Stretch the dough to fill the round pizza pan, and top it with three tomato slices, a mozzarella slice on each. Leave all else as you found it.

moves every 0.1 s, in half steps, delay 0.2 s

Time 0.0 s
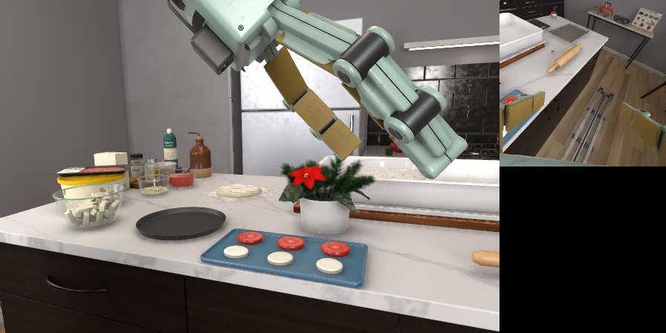C509 R533510332569573497505492400176e410350346

hold
B500503500
B500511500
B500522500
B500533500
B500543500
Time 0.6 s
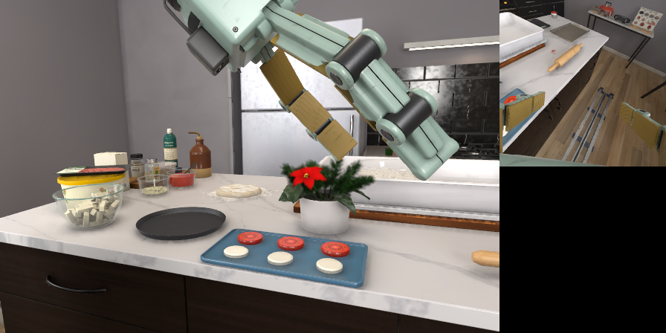C509 R531510333568573498505492400176e408350346

B500552500
B500559500
B500563500
B501565500
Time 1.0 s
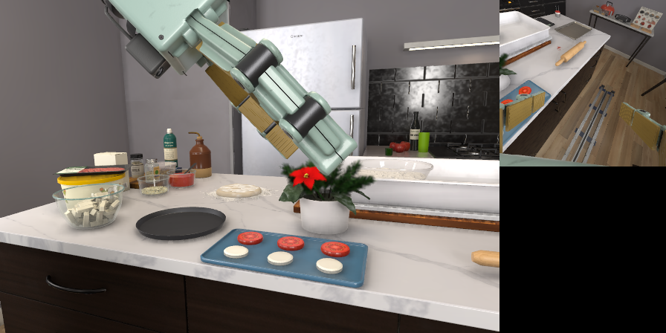C509 R513510340569573498505492400176e393350352

B501565500
B500564500
B500561500
B500555500
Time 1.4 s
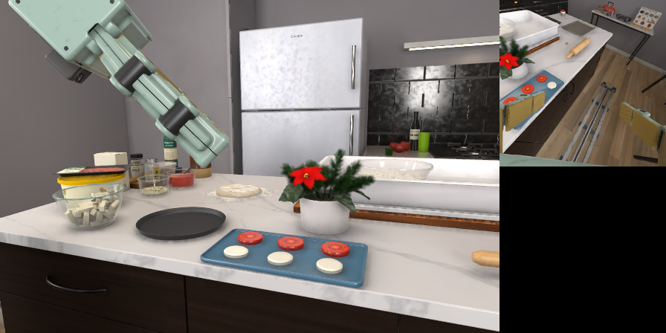C509 R488510350569573497505492400176e368350362

B500547501
B500538500
B500529500
B500518500
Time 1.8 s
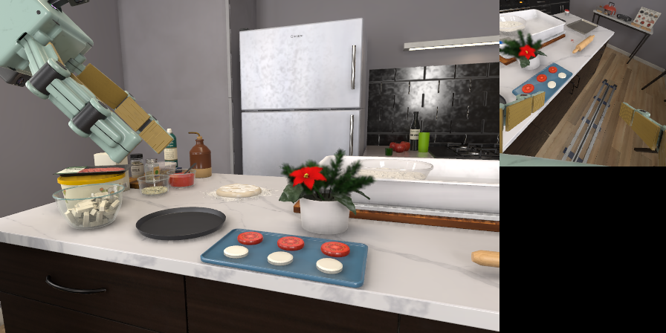C509 R468509358569572497505492400176e346350371

hold
hold
hold
hold
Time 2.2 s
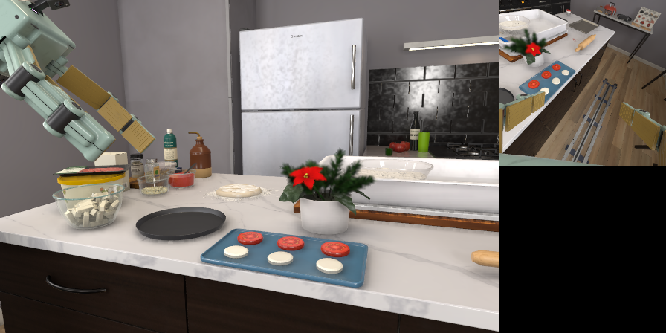C509 R462510360569572497505492400176e338350374

hold
R501500503503504499500
R502502516520520499500
R502504531537540500500
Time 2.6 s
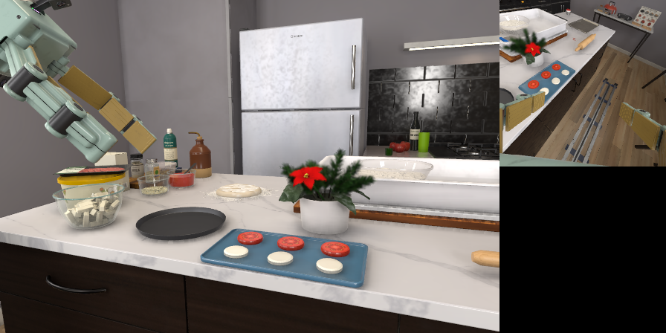C509 R462510360569573497504492400176e339350374

R503506540546550499500
R503506545548552498500
R503506540548552498500
R503504540548550498500
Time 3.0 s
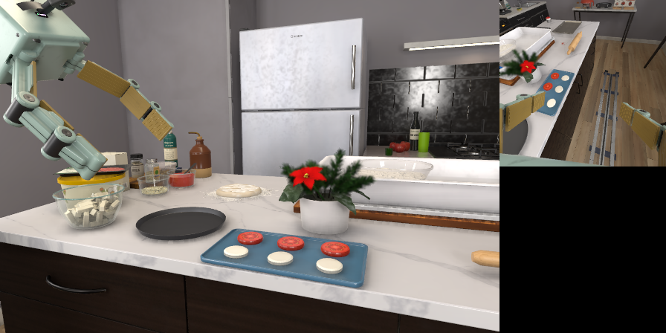C509 R463510366568573496476518405176e340350376

R504504543548550500500
R503506540548550500500
R504506543547550502500
R503504540545548506500
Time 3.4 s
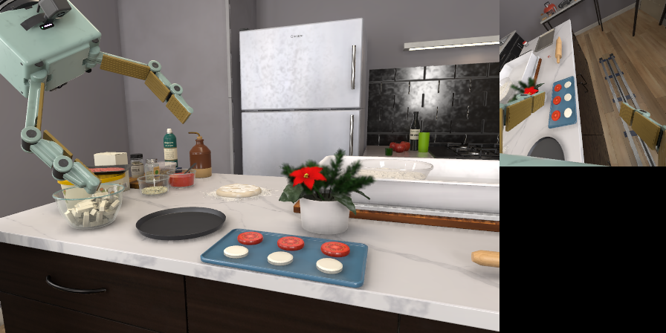C509 R463511375568574496444548432176e341351380

R503504540546548508500
R503506540547548511500
R504506538547548513500
R504504538546548515500
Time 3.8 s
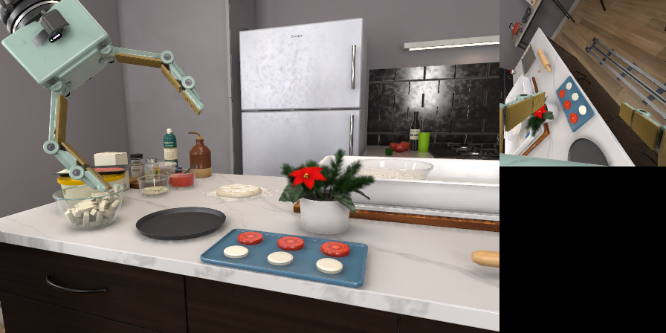C509 R464513383563577497424561476176e342351384

R504502538545546516500
R503502540543544517500
R503500540543544517500
R503500540544548520500
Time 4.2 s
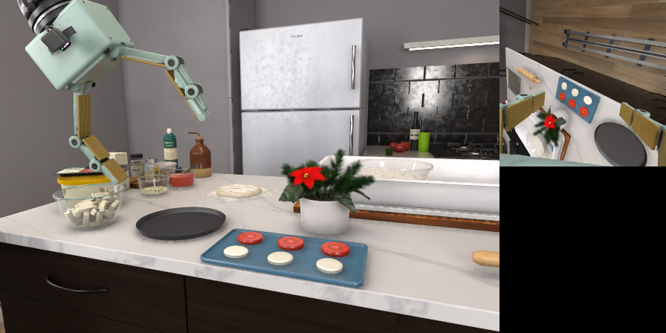C509 R464514389556583501418554519176e344352385

R504500538545548521500
R504502536547548522500
R504502536547548523500
R504502536546548525500
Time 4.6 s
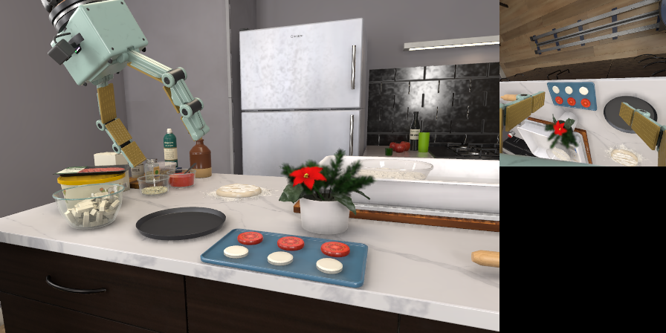C509 R465515397545589512429527565176e347353385

R505504535544548525500
R502506531544548525500
R503504534544548525500
R503504534545548527500
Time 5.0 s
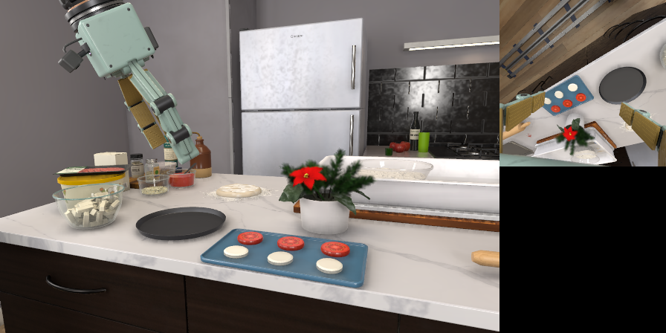C509 R465516404536590524452496588176e352355384

R503506534542548528500
R504506532542548528500
R503506536541550527500
R503506536538550529500
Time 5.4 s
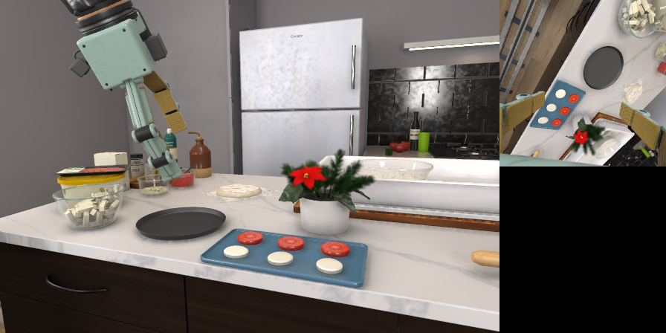C509 R466517412530587540495460591176e358358381

R503506536535552530500
R503506536535552530500
R503506536534554529500
R504506538531554530500
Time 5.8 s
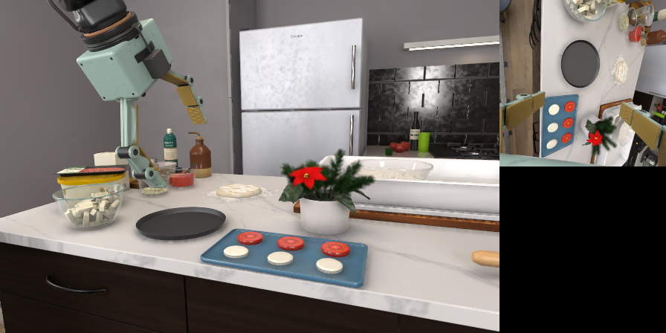C509 R467518420530581551538441571176e363361380

R504506538530554532500
R504506538530552532500
R504506538533552531500
R504506538532552533500
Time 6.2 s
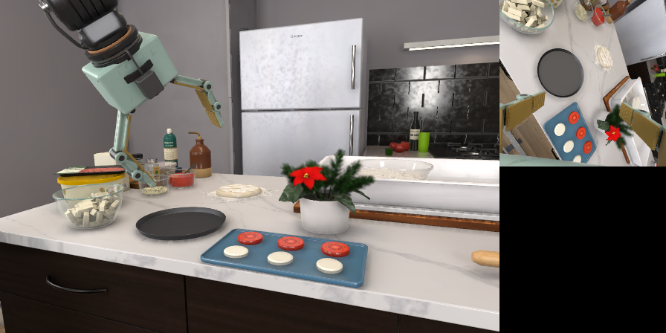C509 R467520427533576556574443535176e366362381

R502508538532552533500
R501506539532550533500
R504508538532550533500
R504508538531550534500
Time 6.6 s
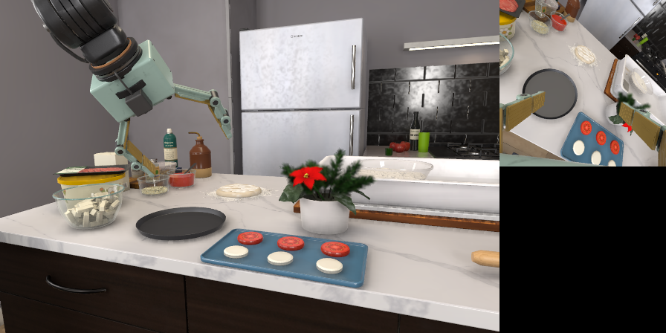C509 R468521436537572559591460491176e368364384

R503506540531550534500
R504506538531548534500
R502506527523532522500
R500502511510514508500
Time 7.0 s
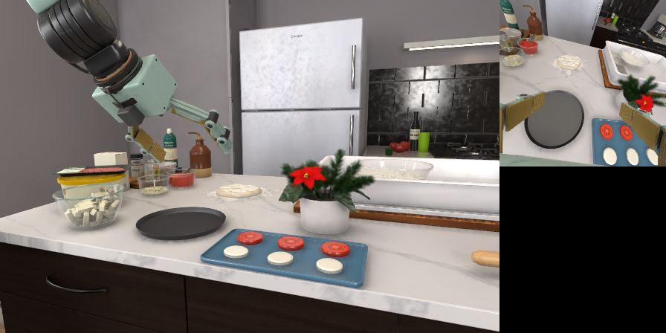C509 R469522443541569560588486455176e370365388

hold
hold
R502502501500498500500
hold
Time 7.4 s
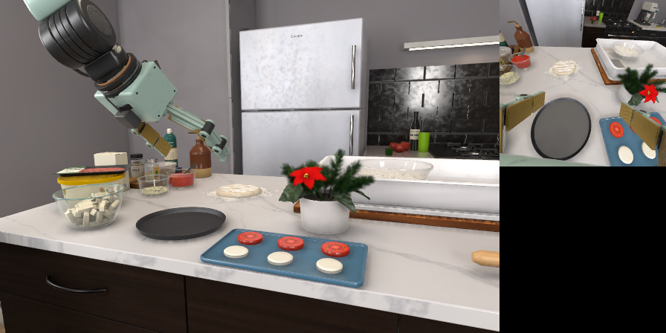C509 R469523446544567560581500441176e371365390

R507504514500498500479
R520512547
R535522579500500500460
R541526595500502500460
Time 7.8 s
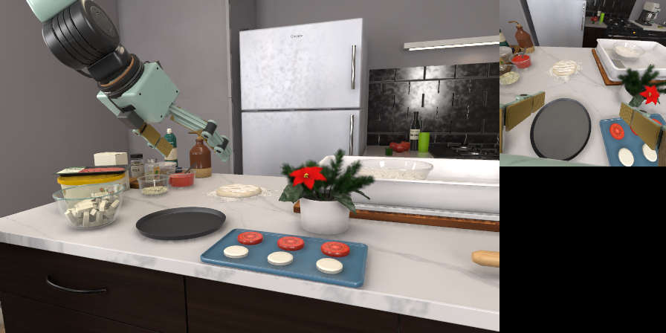C509 R470523448543567561582500442176e372366391

R540524592501502498460
R538522591501500498462
R540526592501500498460
R541526590501500498471
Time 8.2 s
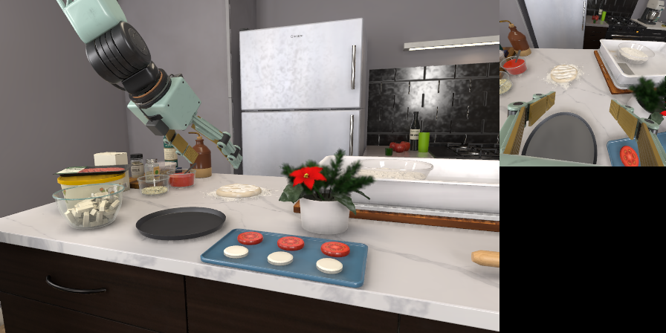C509 R478529467542567560581501442130e379372401

R539530589502498496475
R539530589502494496500
R539532589503492497489
R539534589503492497500
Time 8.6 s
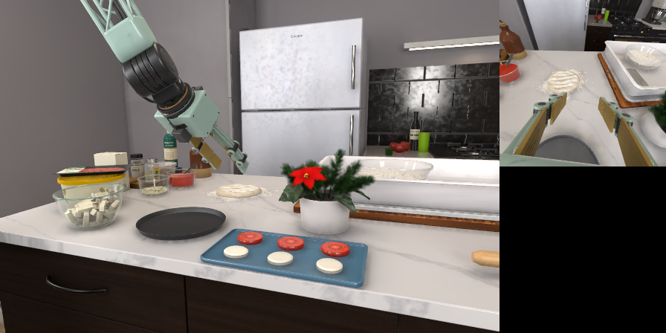C509 R486535486541568561582501443084e386379413

R537536589504490495488
R538538587504490495500
R539538585506490496487
R538538587505490498500
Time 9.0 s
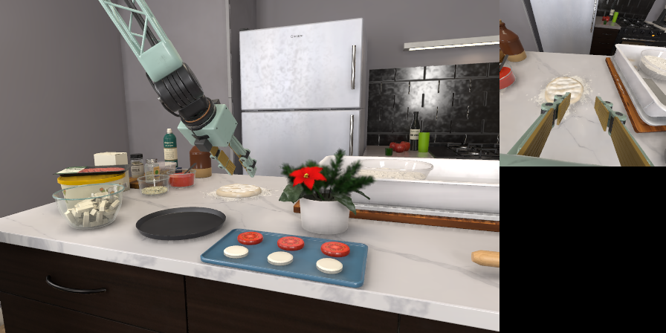C509 R493541502538567564586500449064e395390423

R533534576503492497500
R519518543
R506502511
R499494497503500497500
